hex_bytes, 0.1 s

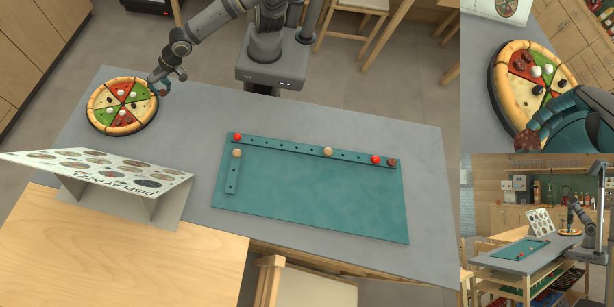R -255 693 568, 1 100 1, -99 1 -16, 21, tips 13 23 104, 18 56 105, 3 56 105. Base. Camera 763, -1 91 42, 100 1 0

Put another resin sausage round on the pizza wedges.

75D8FF7FF7FF7FC7CBED4800800800800800800800800800800800800
